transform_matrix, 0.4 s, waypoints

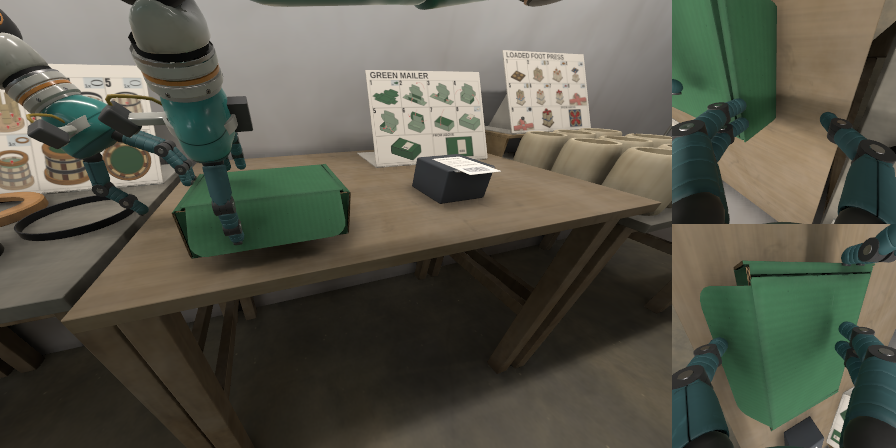R 518 41 865, 45 -1 -89, 89 4 45, 120, tips 0 -71 144, 12 66 147, -12 66 147. L 605 168 847, 1 -48 -88, 0 88 -48, 80, tips 0 49 146, 12 -48 147, -12 -48 147. Base. Head -15 31. Camera 189 -23 994, 83 -22 -52, -26 -97 0
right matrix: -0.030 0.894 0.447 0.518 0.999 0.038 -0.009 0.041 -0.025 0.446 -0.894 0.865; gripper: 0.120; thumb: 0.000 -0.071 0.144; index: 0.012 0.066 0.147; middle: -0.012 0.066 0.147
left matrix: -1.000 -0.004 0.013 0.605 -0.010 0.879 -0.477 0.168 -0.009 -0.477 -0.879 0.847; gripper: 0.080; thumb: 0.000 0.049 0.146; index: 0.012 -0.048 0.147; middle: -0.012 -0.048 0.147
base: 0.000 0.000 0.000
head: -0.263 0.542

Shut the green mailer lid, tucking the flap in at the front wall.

right matrix: -0.035 0.969 0.245 0.549 0.999 0.036 0.000 0.042 -0.009 0.245 -0.970 0.894; gripper: 0.113; thumb: 0.000 -0.064 0.147
left matrix: -1.000 0.006 0.001 0.604 0.005 0.887 -0.462 0.169 -0.003 -0.462 -0.887 0.840; gripper: 0.066; index: 0.012 -0.047 0.147; middle: -0.012 -0.041 0.148
head: -0.261 0.542
